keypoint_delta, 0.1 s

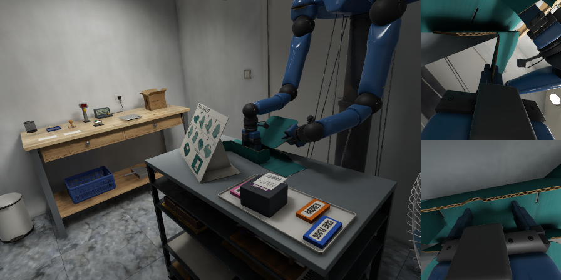R 172 485 1142, 0 100 0, -50 0 87, 89. L 331 397 1081, -20 40 89, -62 -76 20, 7. Base. Camera 500, -3 33 94, 100 9 0

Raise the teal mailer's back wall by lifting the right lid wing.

R501516502507500497499500504 L532489522500512495490503496 B500500500
